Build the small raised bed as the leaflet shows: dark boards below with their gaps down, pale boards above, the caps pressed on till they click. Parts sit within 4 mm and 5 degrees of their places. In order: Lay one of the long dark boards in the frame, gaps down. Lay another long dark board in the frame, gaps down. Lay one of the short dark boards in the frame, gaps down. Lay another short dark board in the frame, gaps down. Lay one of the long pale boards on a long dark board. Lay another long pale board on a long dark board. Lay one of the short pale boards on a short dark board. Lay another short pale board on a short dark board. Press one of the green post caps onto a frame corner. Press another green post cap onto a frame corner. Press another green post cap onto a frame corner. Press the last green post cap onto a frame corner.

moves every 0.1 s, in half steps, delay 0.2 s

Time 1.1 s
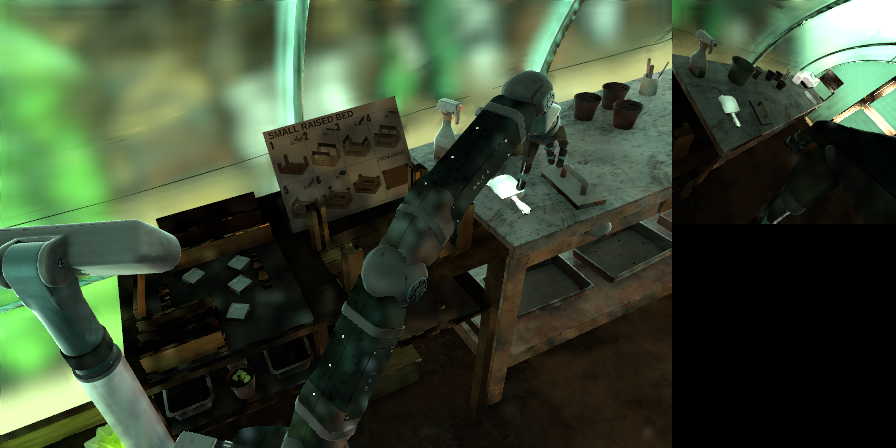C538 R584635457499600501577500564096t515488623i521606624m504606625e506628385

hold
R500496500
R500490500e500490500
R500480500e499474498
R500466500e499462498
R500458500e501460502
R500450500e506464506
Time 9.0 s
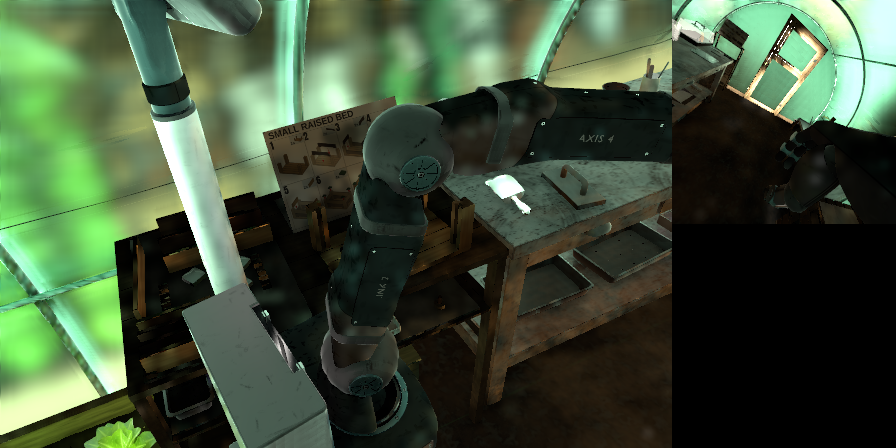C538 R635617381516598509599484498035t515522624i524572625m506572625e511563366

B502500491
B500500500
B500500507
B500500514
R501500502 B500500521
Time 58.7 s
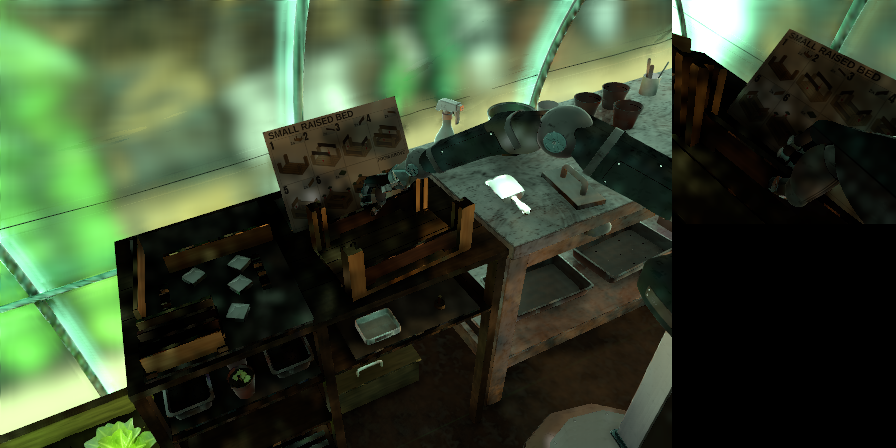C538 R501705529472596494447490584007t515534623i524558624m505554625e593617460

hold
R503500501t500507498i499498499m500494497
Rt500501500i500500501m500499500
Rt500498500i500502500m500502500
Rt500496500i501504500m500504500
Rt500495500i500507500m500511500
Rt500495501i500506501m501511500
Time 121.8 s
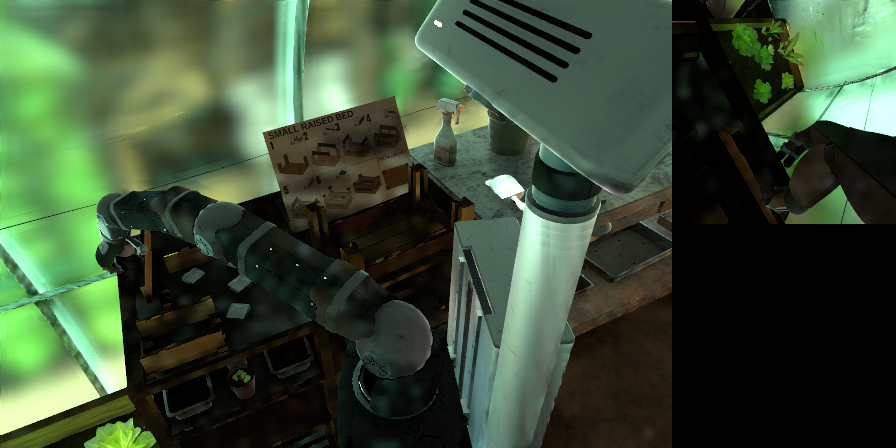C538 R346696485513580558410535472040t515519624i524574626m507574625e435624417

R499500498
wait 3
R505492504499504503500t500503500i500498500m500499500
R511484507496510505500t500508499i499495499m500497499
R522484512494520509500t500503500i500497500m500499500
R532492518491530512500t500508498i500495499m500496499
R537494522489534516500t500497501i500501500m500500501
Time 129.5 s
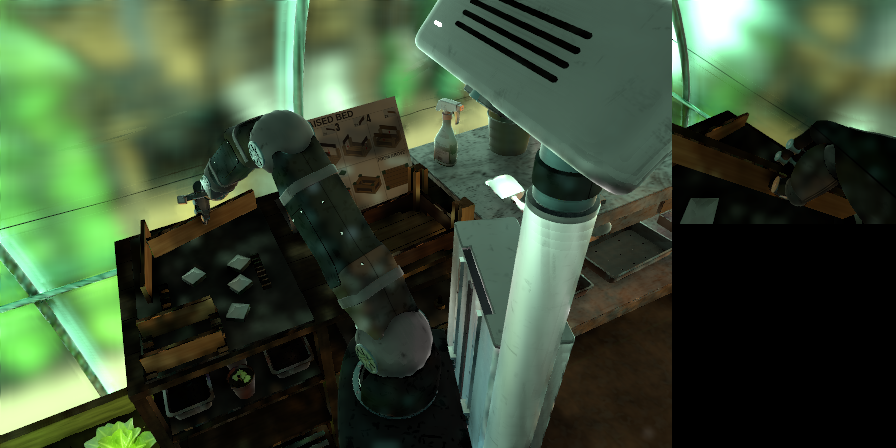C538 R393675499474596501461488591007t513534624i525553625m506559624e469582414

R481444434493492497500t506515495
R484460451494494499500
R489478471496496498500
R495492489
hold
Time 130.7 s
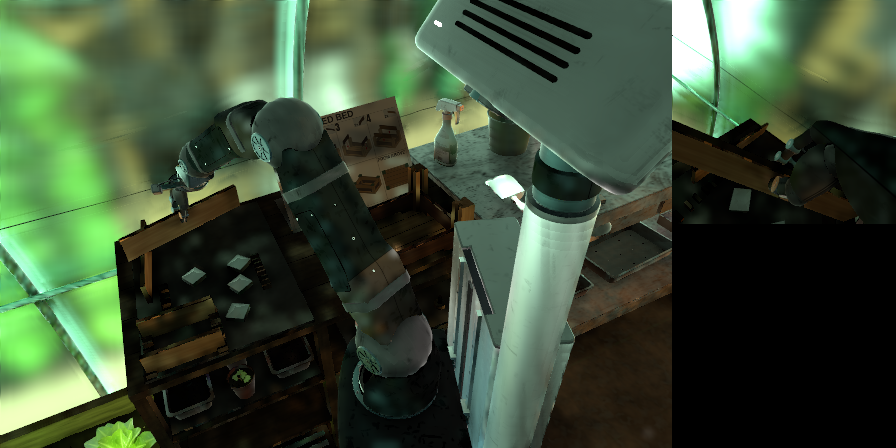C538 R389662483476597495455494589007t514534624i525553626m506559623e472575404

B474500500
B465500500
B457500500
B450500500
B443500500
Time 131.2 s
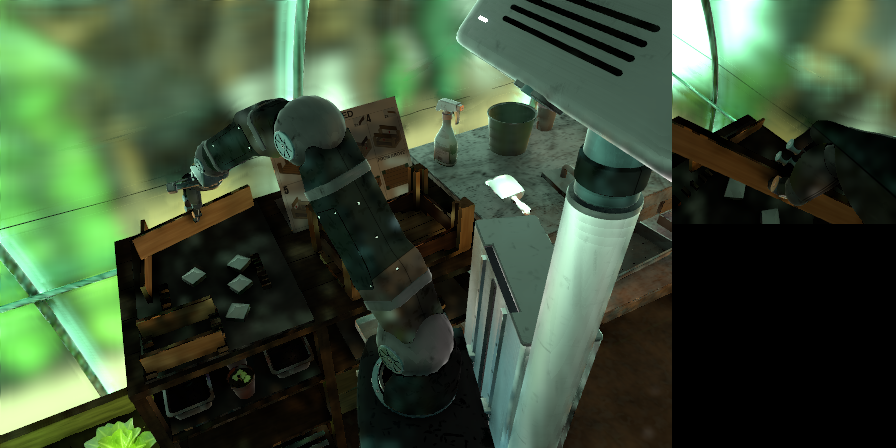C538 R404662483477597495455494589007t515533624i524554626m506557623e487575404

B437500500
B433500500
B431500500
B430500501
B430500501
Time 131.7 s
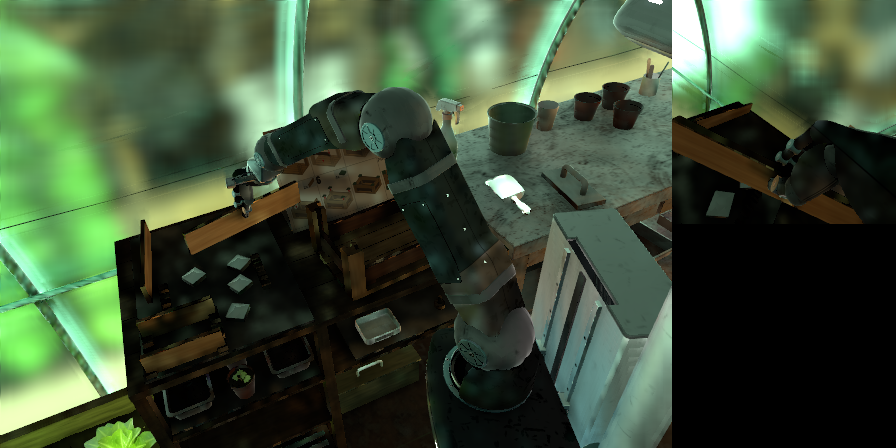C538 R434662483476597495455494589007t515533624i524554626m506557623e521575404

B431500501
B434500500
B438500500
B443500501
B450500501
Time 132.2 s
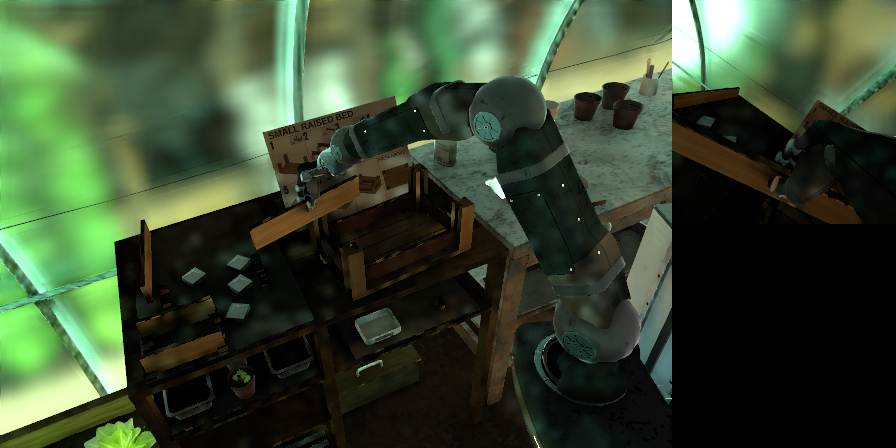C538 R474662484476597495455494589007t515533624i524554626m506557623e557575405

B458500500
B465500500
B474500500
B484500500
hold
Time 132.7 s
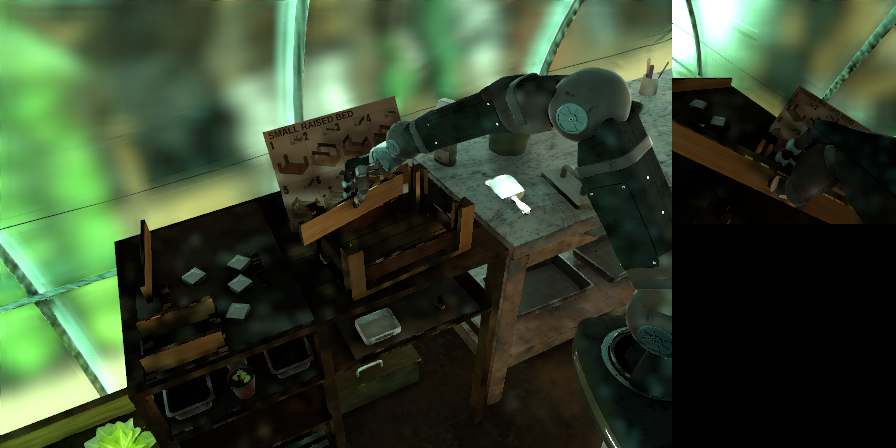C538 R494662484476597494454494589007t515533624i524554626m506557623e578575405

hold
hold
hold
hold
R519500500498504501500
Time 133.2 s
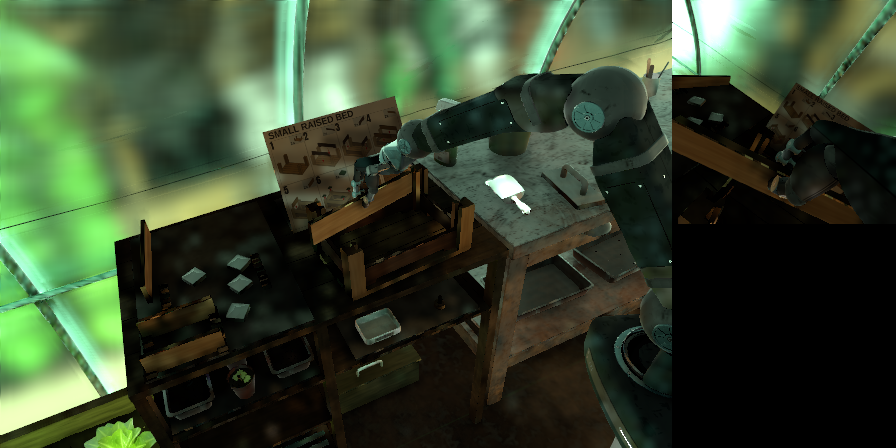C538 R496662484476597494455494589007t515533624i524554626m506557623e579575405

R540502501496510500500
R568502503494516501500
R586504506494520501500
R595510505491522501500
R592516504491522501500
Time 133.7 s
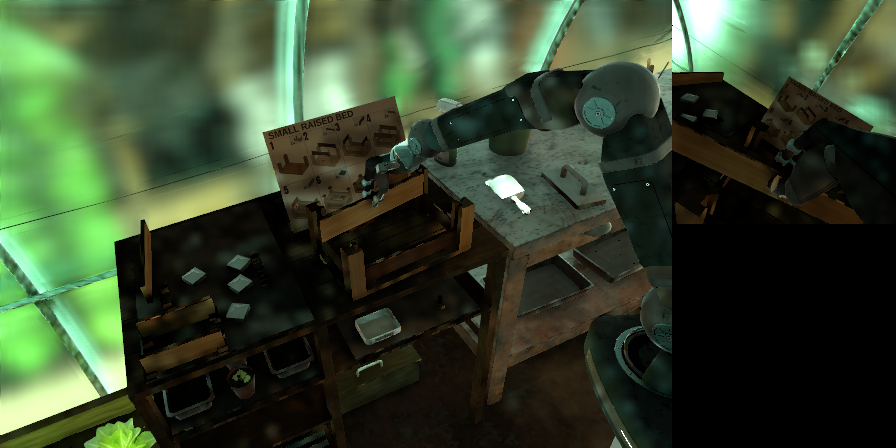C538 R509663484474596493464497593007t515533624i524554626m506557623e585571403

R569522505496516500500
R541524505497508499500
R518516503
hold
hold
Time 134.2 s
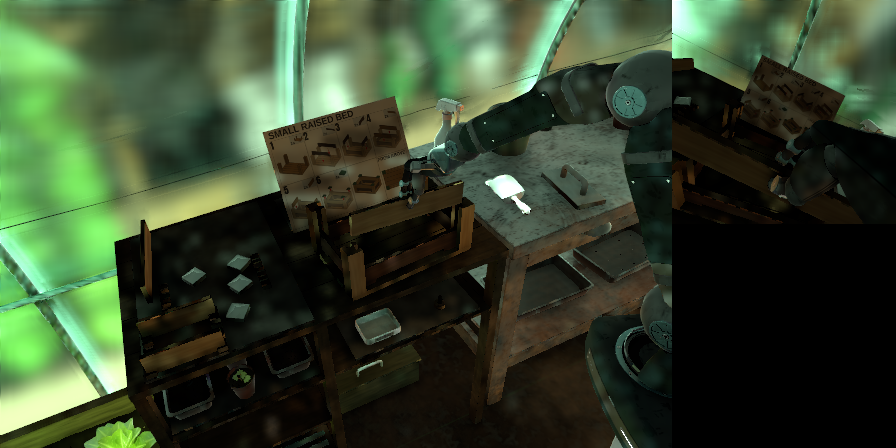C538 R524667485473596492476501597007t515533624i524554626m506557623e590569401

hold
R501500502
hold
hold
hold
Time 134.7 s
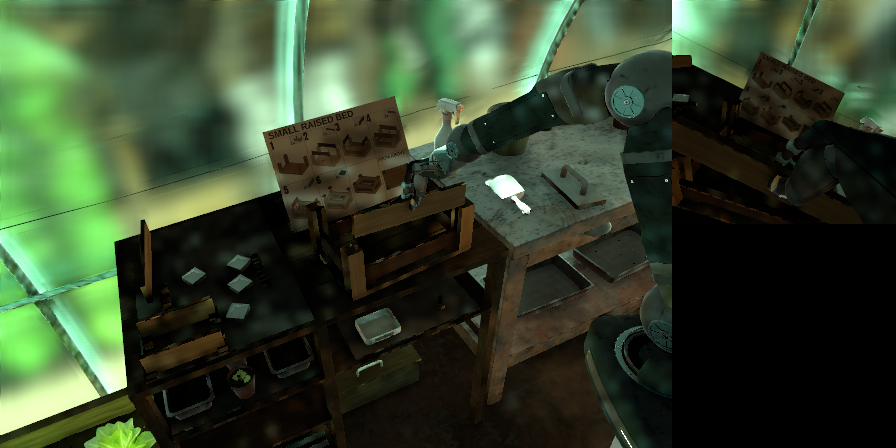C538 R524668485473596492476501597007t515533624i524554626m506557623e590569401

R499502498503498501500
R499504498504496500500
R499506498506494499500
R499506498506494499500
R499508498506494499500
R499510498506494499500
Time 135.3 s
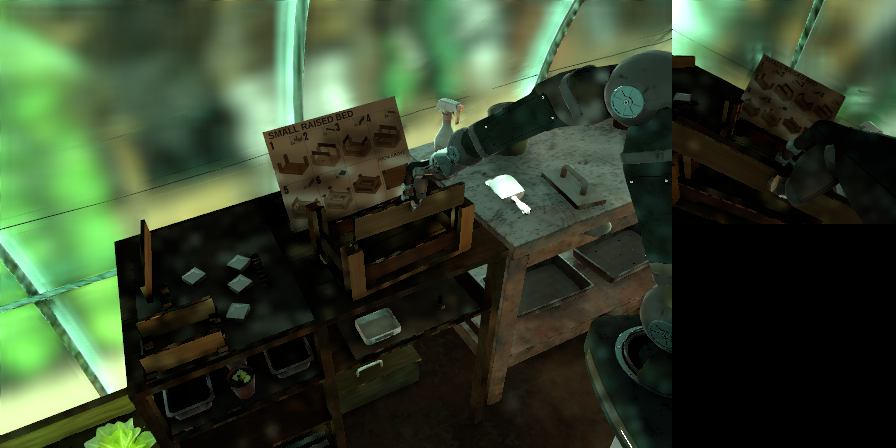C538 R524669485474597496472497596007t515533624i524554626m506557623e590569402

R499514498503496498500
R499516498
R500518500
R500518500t504515496m500497499
hold
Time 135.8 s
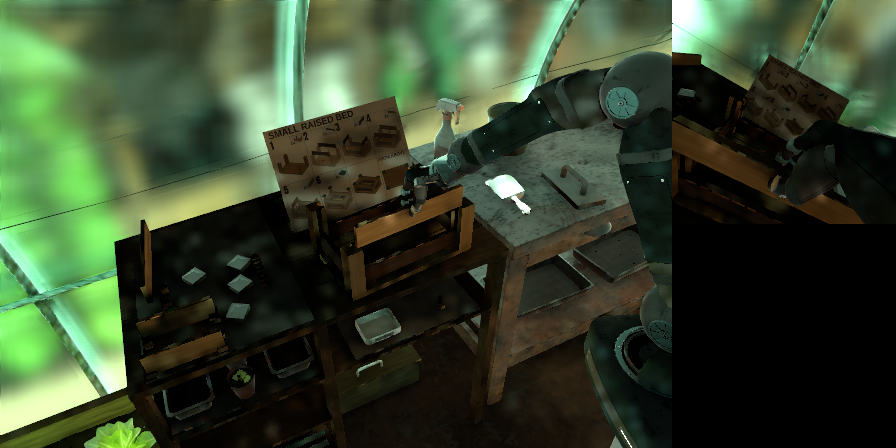C538 R524673485475597497469495595007t515533624i524554626m506557623e589570403

hold
hold
R500500500
hold
hold
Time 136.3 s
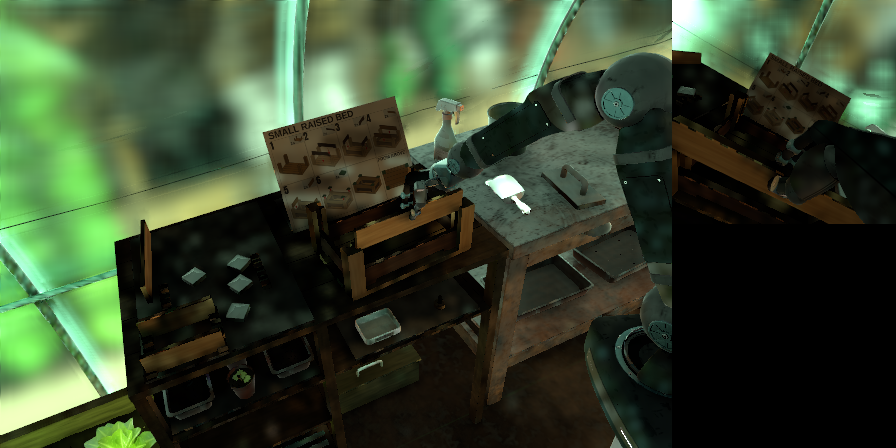C538 R524674485475597497469495595007t515533624i524554626m506557623e588571404

hold
R499514498
R499532498499498498500
R497550499
R498558501499498498500
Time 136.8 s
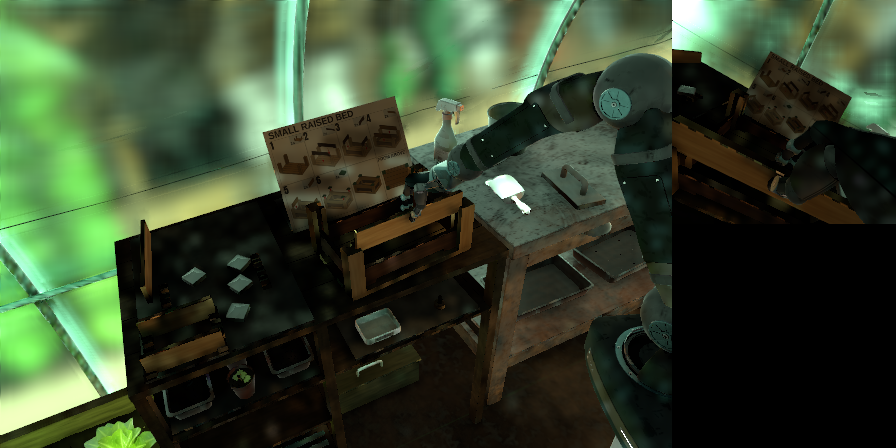C538 R524678485476597497469495595007t515533624i524554626m506557623e587572405

R500552500
R500540500
R500524500
hold
hold
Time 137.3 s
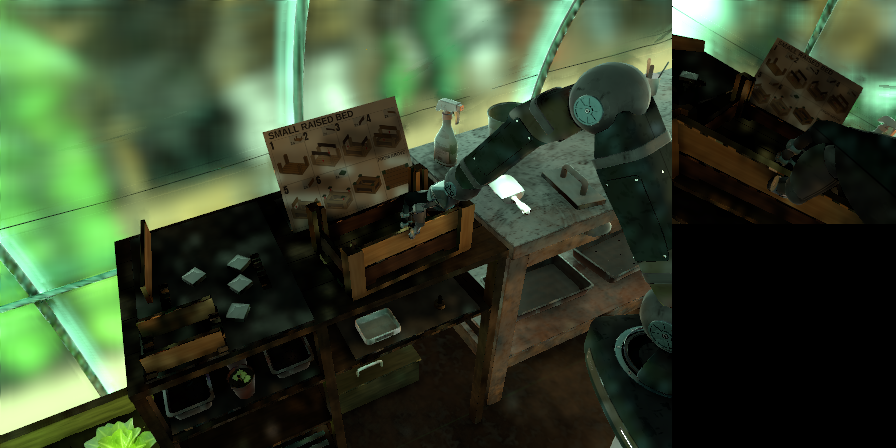C538 R523690485477597496468496595007t515533624i524554626m506557623e583576411

Rt503512496i498491496m500498499
Rt501504499i499497499m500499500
Rt500499500i500501500m500501500
Rt500497500i500503500m500503500
Rt500495500i500505500m500505500
Rt501491500i501513499m500510501
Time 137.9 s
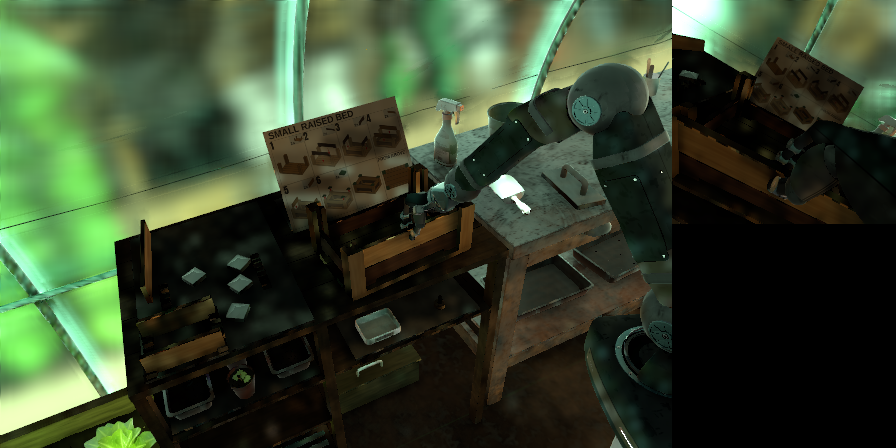C538 R523690485477597496468496595012t515531624i524556626m506559624e583577411

Rt501495500i500512499m500507501
R500498500i500508500m500504501
Rt500501500
Rm500501501
Ri500499500
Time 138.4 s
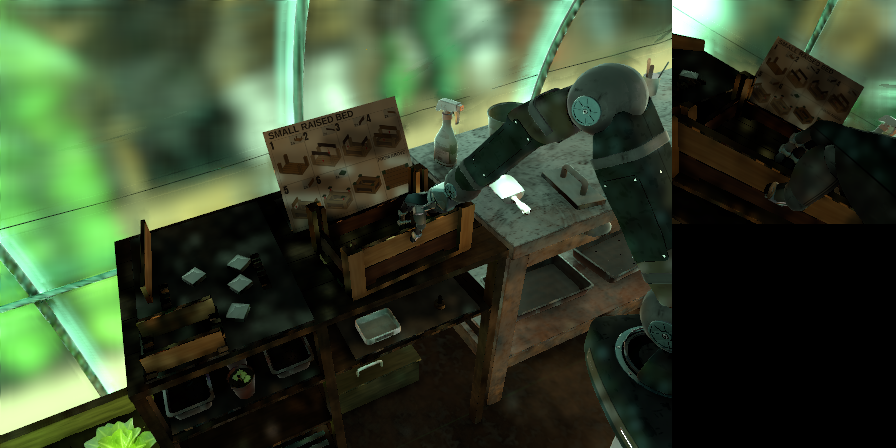C538 R523690485477597496468496595028t515526624i524568626m506568625e583576411

hold
R500494500
R500476500
R499456498502498499500
R489448502503490493500
R475450506506480487500
R466464509507474481500
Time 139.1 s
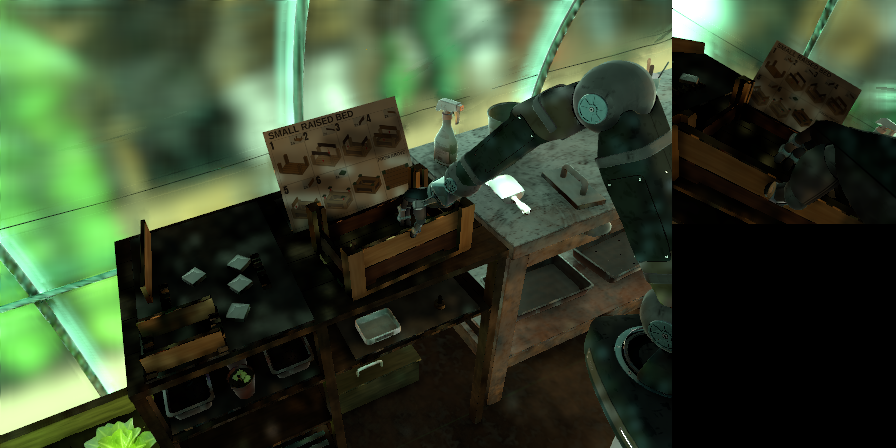C538 R523683485477597497467496594027t515526624i524568626m506568626e585574408

R463478509509470480500
R463488509509468480500
R463492509509468480500
R463496509509468480500
R464496506510468482500
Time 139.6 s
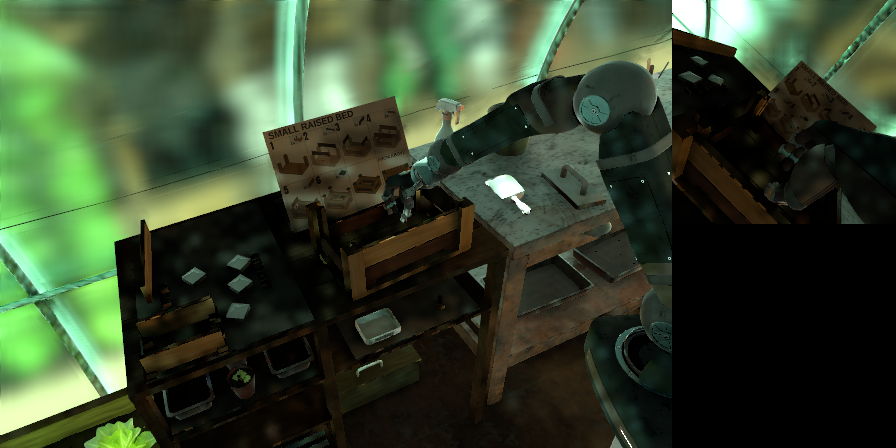C538 R514676488497600501440497580027t515526624i524568626m506568626e582576409

R464498506510468482500
R464496506508468483500
R462498507508468483500
R462498507510468482500
R465496508510468482500
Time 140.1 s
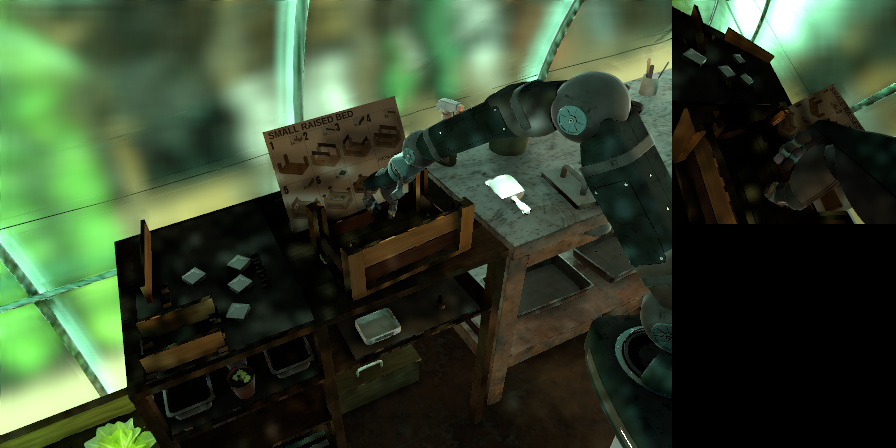C538 R505675490512599511419503559027t515526624i524568626m506568626e576580412

R464496506508468483500
R464498506509468485500
R465498508511468484500
R466498507511468484500
R464498506509468485500
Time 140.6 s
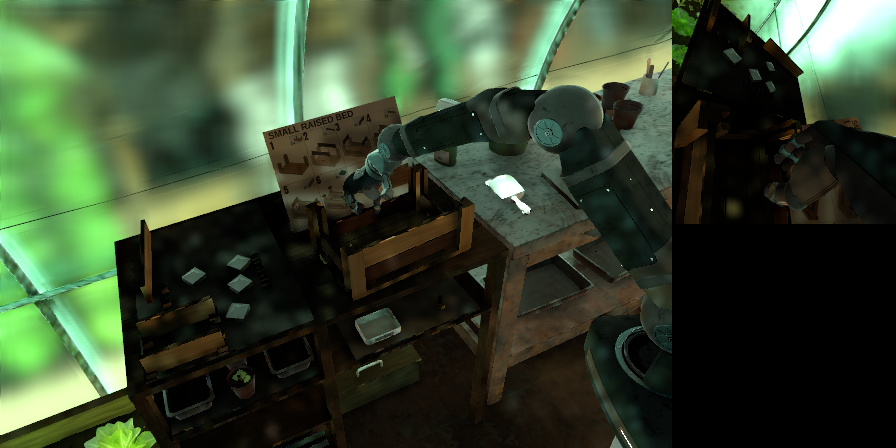C538 R497675492522595524407512536027t515526624i524568626m506568626e569586415

R464498506509468485500
R466498507509466485500
R466498507509466485500
R465496508509466485500
R466498507509466485500
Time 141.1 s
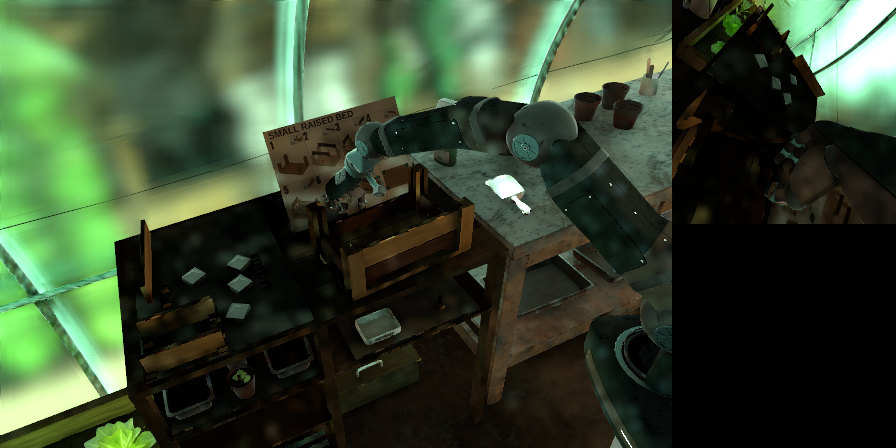C538 R487674495526588541404526505027t515526624i524568626m506568626e563593417

R466498507509466485500
R466498507509466485500
R468498508510466486500
R468498508510466486500
R469498507509468488500
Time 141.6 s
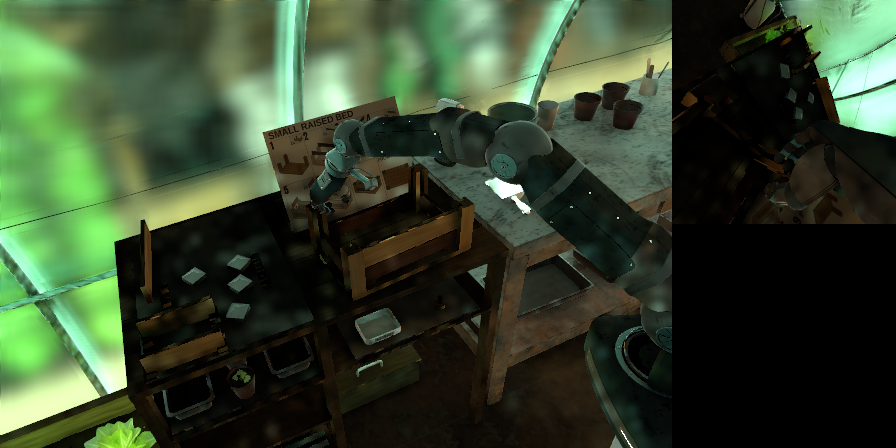C538 R479673497523581555410539480027t515526624i524568626m506568626e556603420

R475500506507474489500
R482500504505482492500
R490498504502492496500
hold
hold
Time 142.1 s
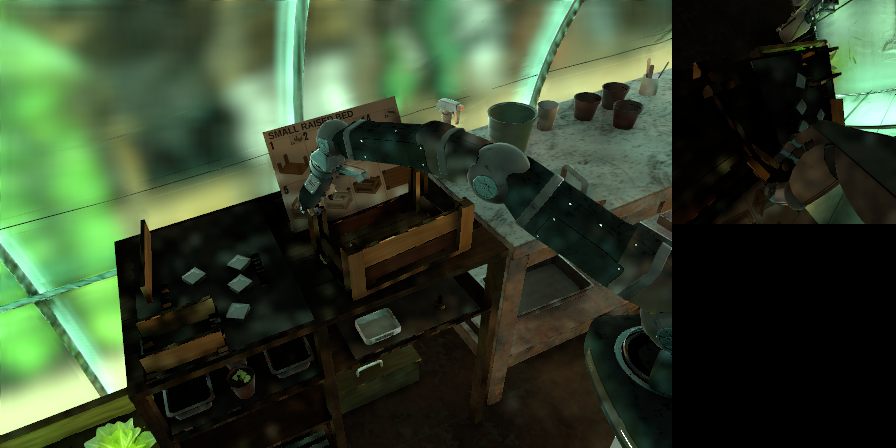C538 R472672499516575564421549463027t515526624i524568626m506568626e552612422

hold
hold
hold
R501500502
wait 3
B500500504
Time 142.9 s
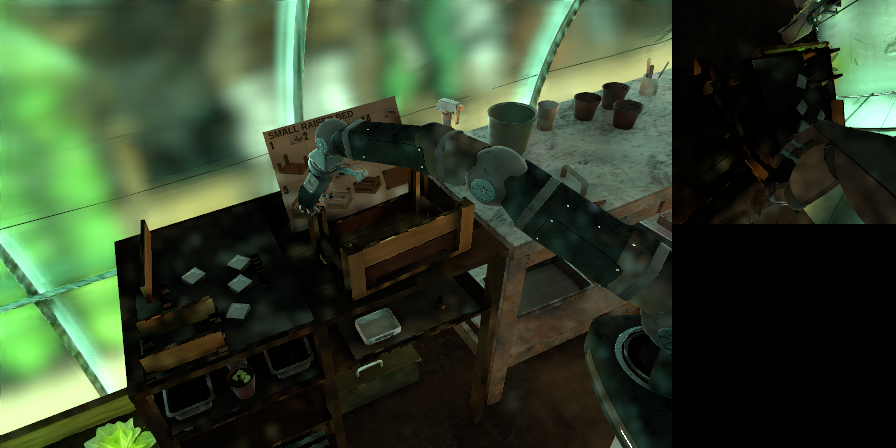C538 R472672500516575564421549463027t515526624i524568626m506568626e552612422

B500500516
B500500534
R498498497 B500500550
R498498497500498500500 B500500561
R499500498 B500500565
B500500564
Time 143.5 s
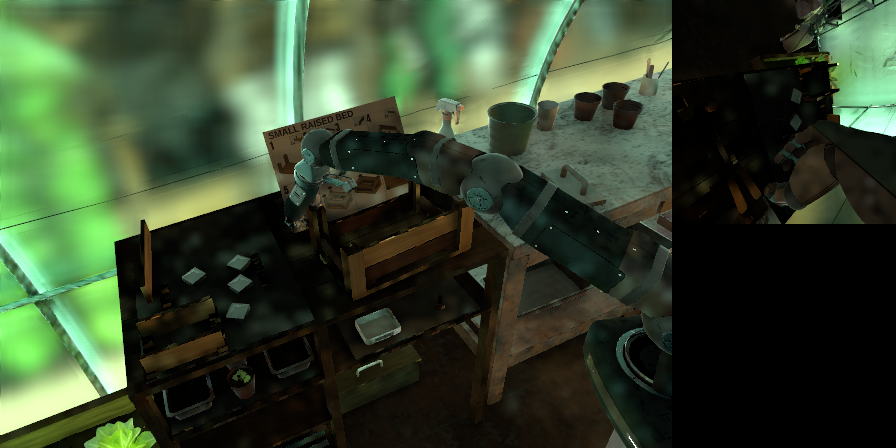C538 R456672477507575566427549453027t515526624i524568626m506568626e545612411

B500500557
B500500545
B500500528
R501500502
R502500503 B505500498
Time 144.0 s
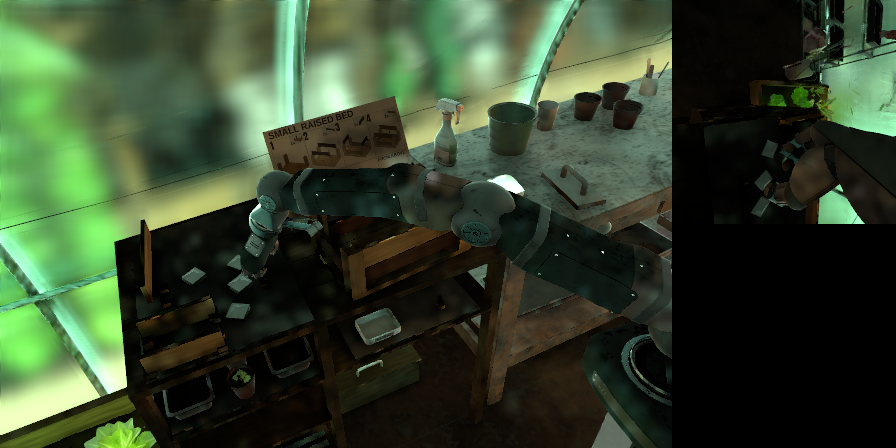C538 R439672444495575566437549440027t515526624i524568626m506568626e539612395

B512500493
R497500499500500500500 B520500490
R496502498 B527500487
B534500484
B540499481
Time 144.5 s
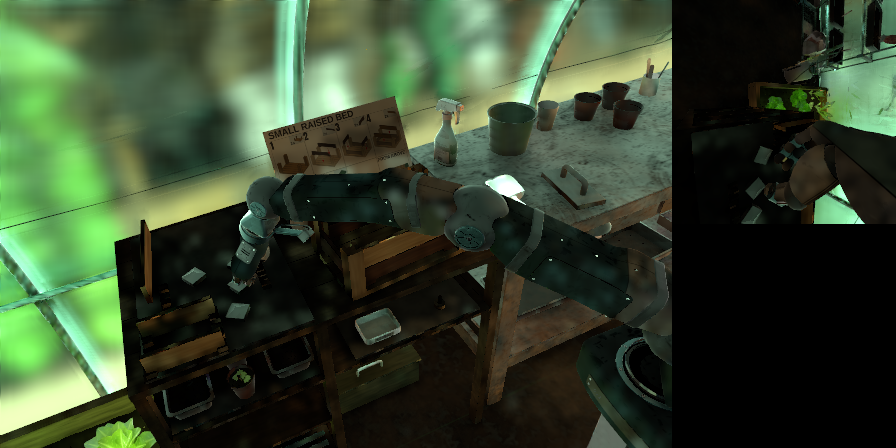C538 R435672445496575567436549441027t515526624i524568626m506568626e533612395

B546499478
R499500503 B552499477
B558499475
B562498472
B565498470
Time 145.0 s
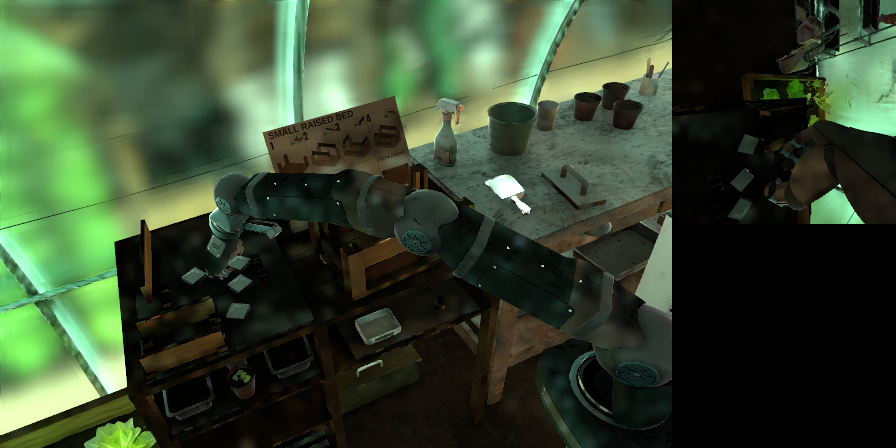C538 R416672454502574567431549447027t515526624i524568626m506568626e511612395

B568498470
B571498470
B573498468
B574498467
B573498467
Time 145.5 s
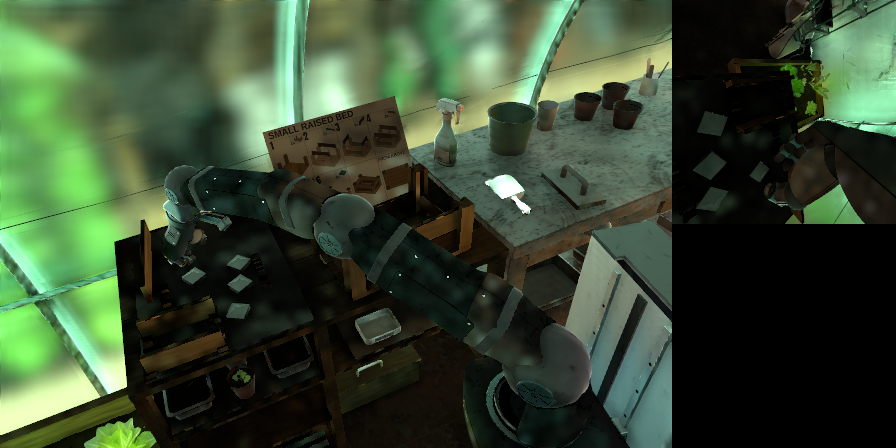C538 R394672466508574566426549454027t515526624i524568626m506568626e479612398

B573498467
B571498468
B568498469
B565498471
B561498473
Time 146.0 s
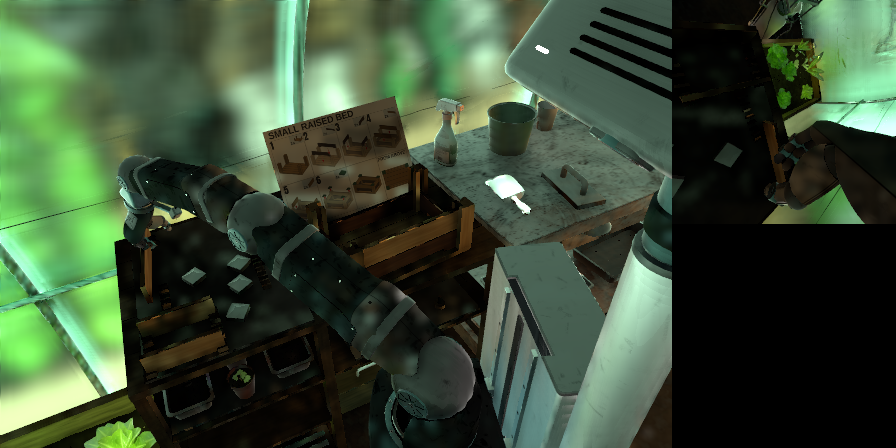C538 R368672485517574564420549465027t515526624i524568626m506568626e446612405

B557498475
B551499478
B546499481
B540499483
R499500498 B533499485
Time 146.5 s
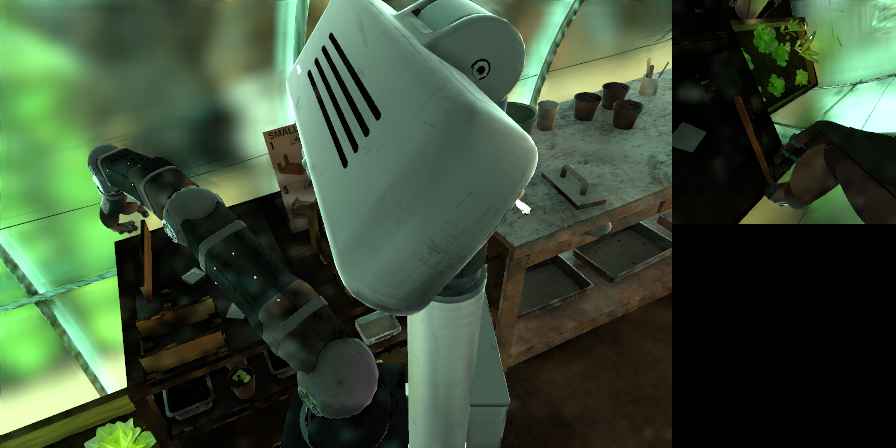C538 R352672498523575563418549471027t515526624i524568626m506568626e422612413

B526499489
B518499493
B511500496
hold
hold
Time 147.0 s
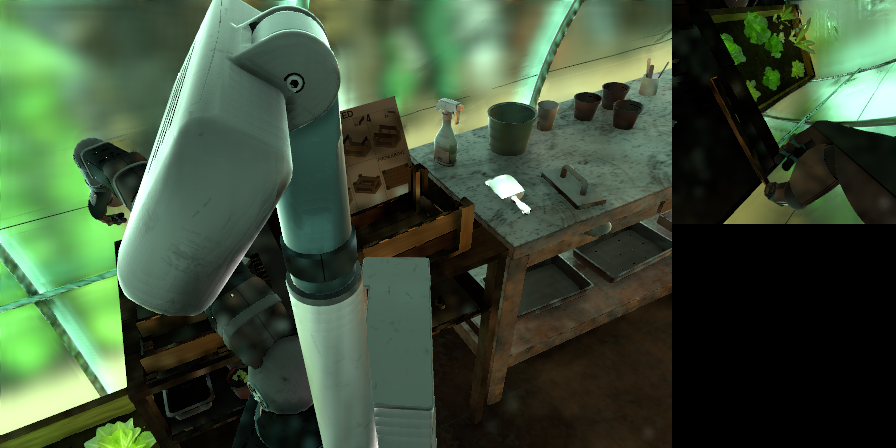C538 R344672506525575562417549475027t515526624i524568626m506568626e411612417

hold
hold
hold
R501522497 B500500500
R501548494
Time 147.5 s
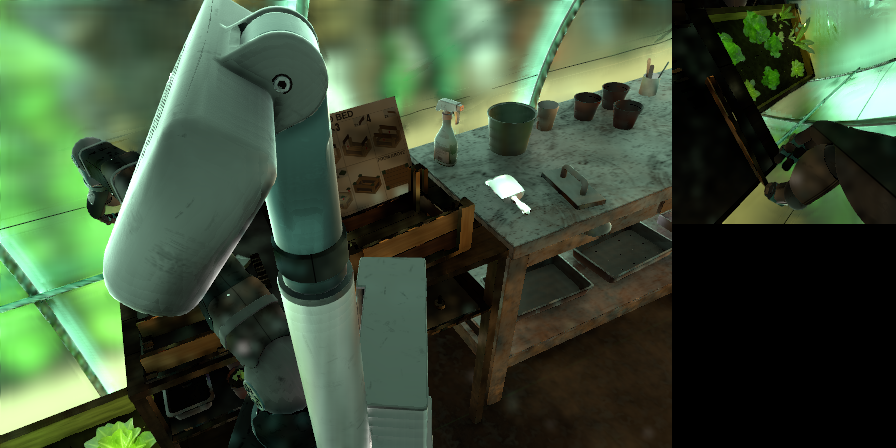C538 R344672506525575562416549475027t515526624i524568626m506568626e411612417

R501578490502498499500
R503592489503498501500
R502582492
R501558494
R500530496500498500500
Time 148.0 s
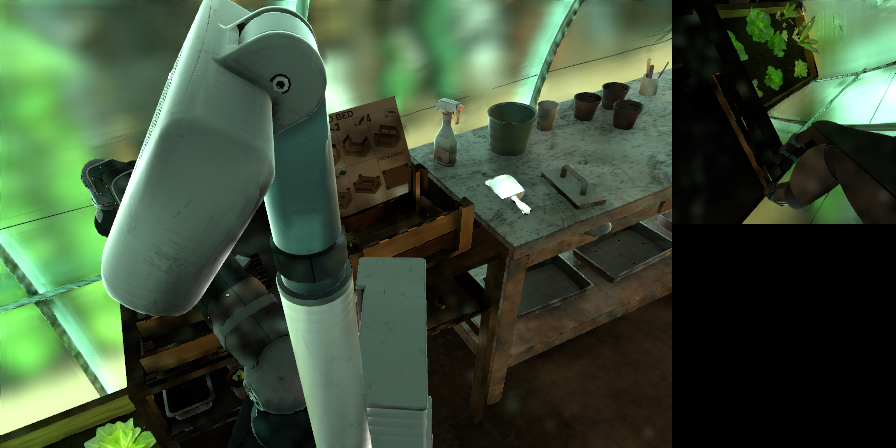C538 R345689504525574562417549475027t515526624i524568626m506568626e411613417

hold
R499500498500500500500
hold
hold
hold
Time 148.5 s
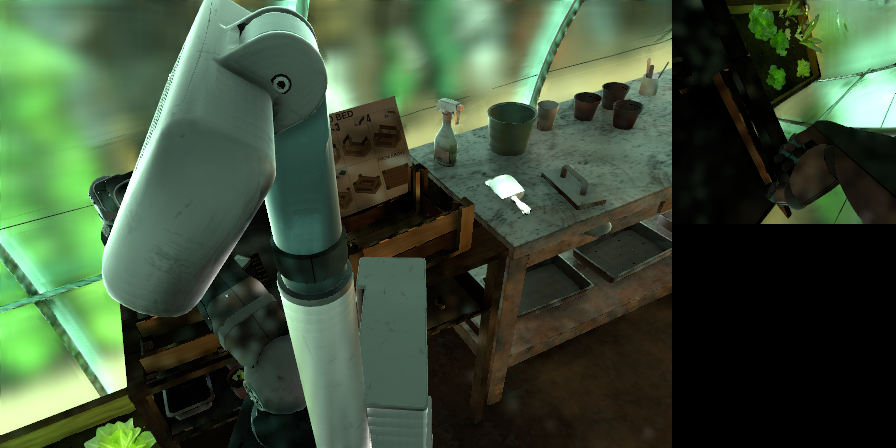C538 R344695504524574563417549474027t515526624i524568626m506568626e410614418

hold
hold
hold
R499500498
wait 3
R500514500t500502500i500498500m500498500
R498528501t500508499i499496499m500496499
R498536501t500503499i500498499m500498499
R498536501t500508498i499495499m500496499
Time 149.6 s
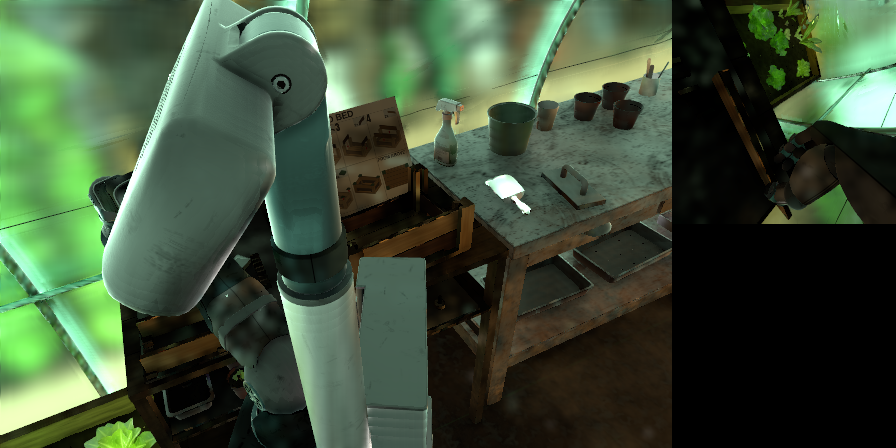C538 R344698503524574563417549474023t515528624i524566625m506566625e410616418

R499530498t500501500i500500501m500499500
R499522498t500506499i500497500m500497499
R496514498t501512497i500495498m500494498
R494508499500498500500t500499500i500499499m500500501
R492506498t501503499i500497499m500499500
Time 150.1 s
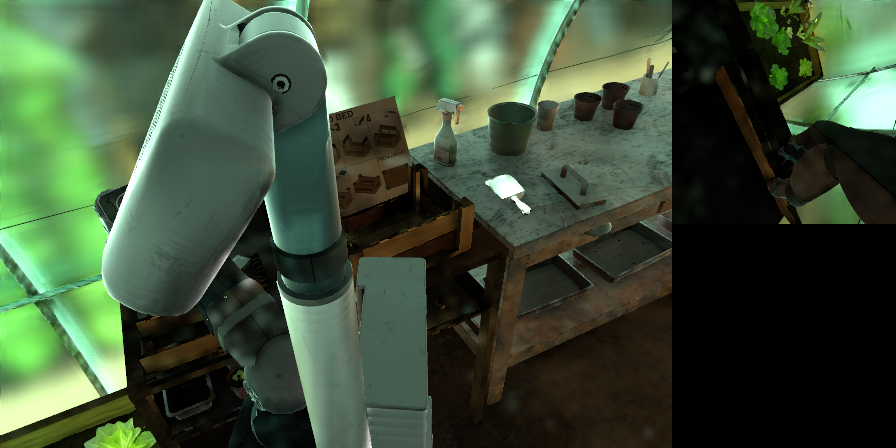C538 R344705503524574563417549474013t515534623i524563625m506561624e409620419

R491506496t501507498i499494499m500498499
R492508498i499495499
R493510497500498500500t501508498
Rt500506498m500499500
Rt500504499i500497500
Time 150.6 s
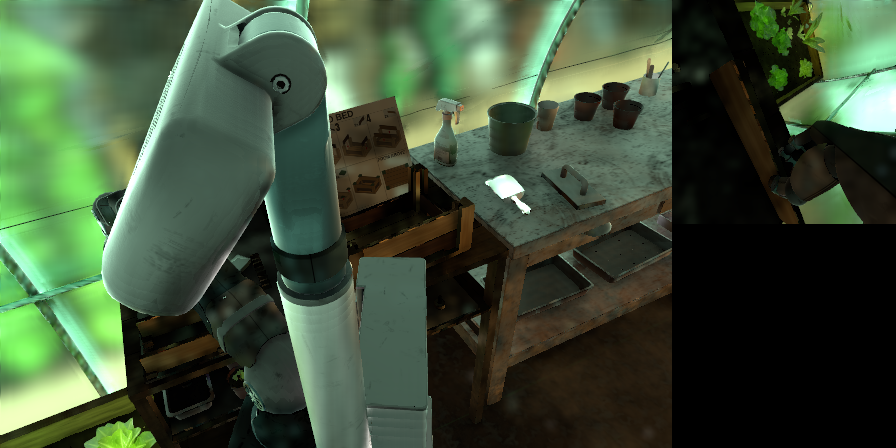C538 R341706503523574563417549473009t516536623i523561624m506559623e407622419

Rt500502500i500498500m500500501
Rt500501500i500499500m500501501
hold
Rt501507498i500496499m500498499
Rt502513496i499493498m499495498
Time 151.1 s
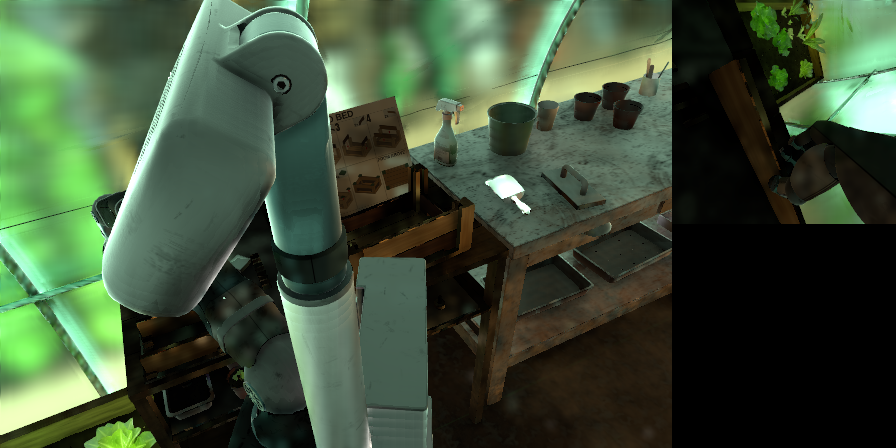C538 R341707503523574563417549473011t515535623i523561625m506560624e407622419

hold
Rt502512496i499492498m500494498
Rt501506498i500494499m500496499
hold
R500496500t501507498
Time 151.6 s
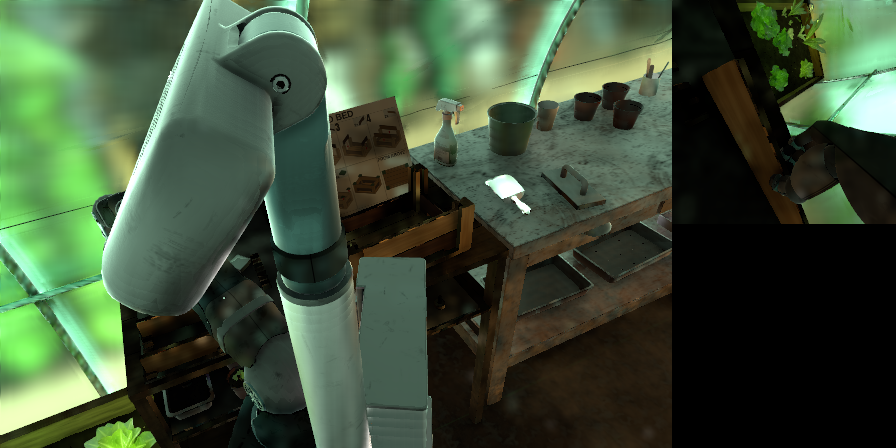C538 R341707503523574563417549473008t515537623i523560625m506560624e407622419

R500476500t501508498m500495498
R500452500
R500424500
R506406499500502500500
R531408500500508504500t501511497i498493498m499494498
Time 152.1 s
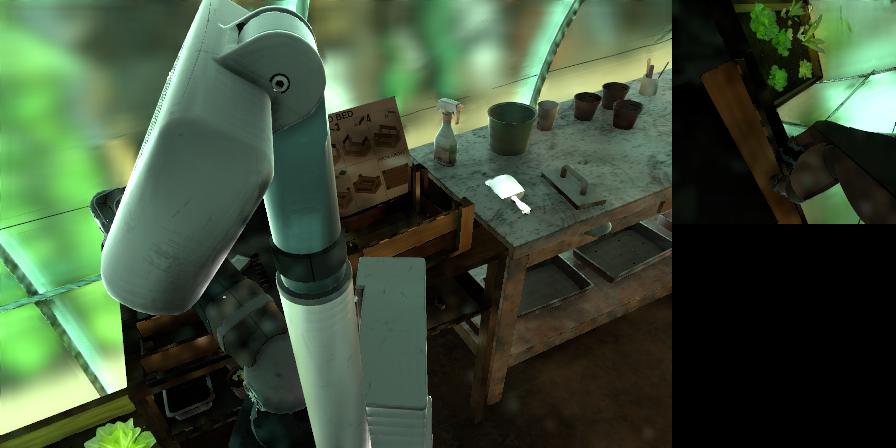C538 R341698503523574563417549473008t515537623i524560625m507559624e408618418

R561424500501516506500t502513496i498492498m499493498
R587446500500522507500t502514495i498491497m499492497
R599462500499526510500
R604470502499528510500t502515495i499490497
R606472500499528510500
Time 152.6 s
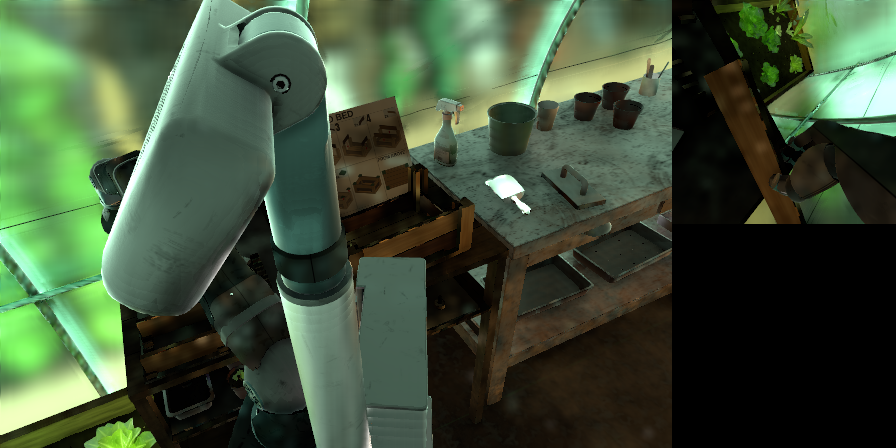C538 R358680503528575560411544486007t515537624i523560626m506559625e420597413

R606472500500528512500
R607472502502530511500
R607472502502530511500
R607472502502530511500
R605472503502530511500
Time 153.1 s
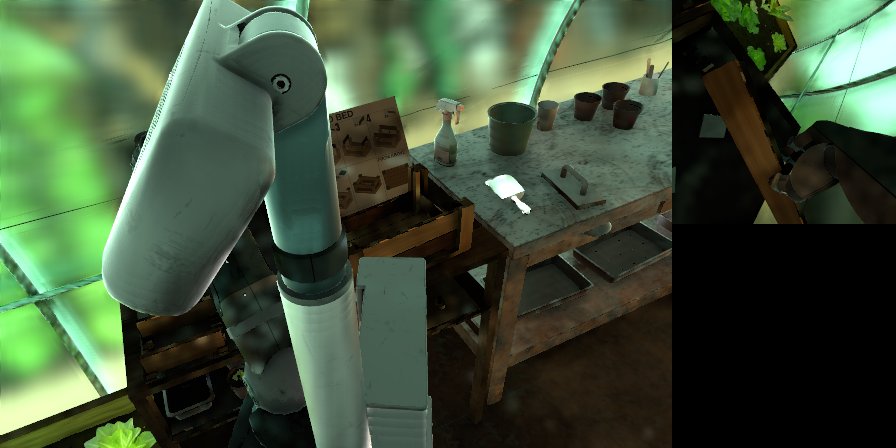C538 R386673502535578552407534512007t515537624i524559626m506559625e435581406

R605472503502530511500
R604472502502530511500
R603472503501530509500
R603472503502530511500
R603474503502530511500
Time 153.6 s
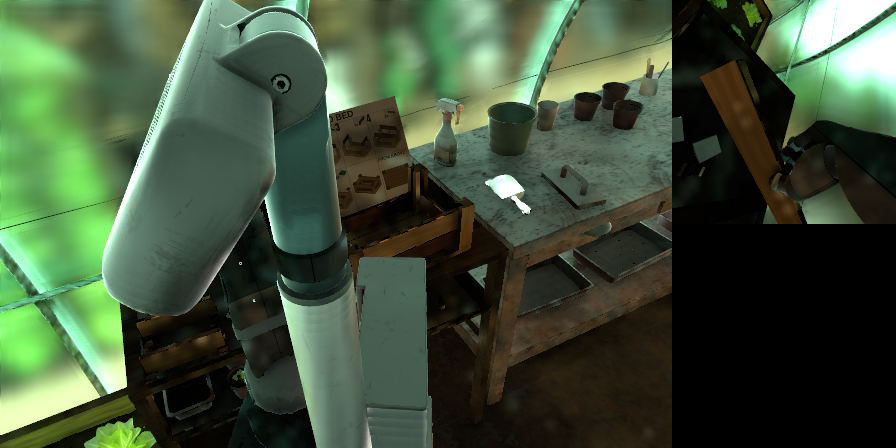C538 R410666502539581544410525535007t515537624i524559626m506559625e447573399

R603474503504530510500
R604474504504530510500
R606476508504532510500
R608480511504530510500
R608484516504530507500
